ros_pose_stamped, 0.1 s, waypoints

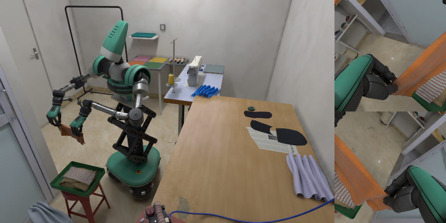R 522 -151 907, 1 1 -100, 89 45 1, 0, tips 14 35 125, 21 49 125, 4 50 126, -13 48 122, -28 49 110. L 486 67 909, 0 0 -100, -100 6 0, 0, tips 16 -36 125, 23 -51 126, 4 -51 127, -12 -47 122, -28 -49 110. Base. Camera 946 1247 1731, -65 -56 -51, -65 76 -1
right_pose: {position: {x: 0.5221, y: -0.1505, z: 0.9072}, orientation: {x: 0.522, y: 0.853, z: 0.007, w: 0.000}}
right_gripper: {position: 0.0000}
right_thumb: {thumb_x: 0.0137, thumb_y: 0.0347, thumb_z: 0.1250}
right_index: {index_x: 0.0212, index_y: 0.0490, index_z: 0.1251}
right_middle: {middle_x: 0.0037, middle_y: 0.0501, middle_z: 0.1258}
right_ring: {ring_x: -0.0130, ring_y: 0.0483, ring_z: 0.1222}
right_little: {little_x: -0.0279, little_y: 0.0486, little_z: 0.1095}
left_pose: {position: {x: 0.4860, y: 0.0670, z: 0.9086}, orientation: {x: 0.686, y: -0.727, z: 0.001, w: 0.001}}
left_gripper: {position: 0.0000}
left_thumb: {thumb_x: 0.0164, thumb_y: -0.0364, thumb_z: 0.1251}
left_index: {index_x: 0.0229, index_y: -0.0512, index_z: 0.1259}
left_middle: {middle_x: 0.0045, middle_y: -0.0509, middle_z: 0.1271}
left_ring: {ring_x: -0.0124, ring_y: -0.0470, ring_z: 0.1218}
left_little: {little_x: -0.0279, little_y: -0.0487, little_z: 0.1096}
base: {forward: 0.0000, left: 0.0000, turn_left: 0.000}

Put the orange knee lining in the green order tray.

right_pose: {position: {x: 0.5326, y: -0.1415, z: 0.8738}, orientation: {x: 0.512, y: 0.859, z: 0.007, w: 0.001}}
right_thumb: {thumb_x: 0.0168, thumb_y: 0.0560, thumb_z: 0.1171}
right_index: {index_x: 0.0196, index_y: 0.0369, index_z: 0.1209}
right_middle: {middle_x: 0.0046, middle_y: 0.0451, middle_z: 0.1232}
right_ring: {ring_x: -0.0127, ring_y: 0.0471, ring_z: 0.1216}
left_pose: {position: {x: 0.4829, y: 0.0731, z: 0.8745}, orientation: {x: 0.708, y: -0.706, z: 0.002, w: 0.001}}
left_thumb: {thumb_x: 0.0171, thumb_y: -0.0568, thumb_z: 0.1175}
left_index: {index_x: 0.0202, index_y: -0.0403, index_z: 0.1212}
left_middle: {middle_x: 0.0048, middle_y: -0.0420, middle_z: 0.1226}
left_ring: {ring_x: -0.0124, ring_y: -0.0469, ring_z: 0.1218}
left_little: {little_x: -0.0278, little_y: -0.0487, little_z: 0.1096}
base: {forward: -0.0001, left: 0.0000, turn_left: -0.001}
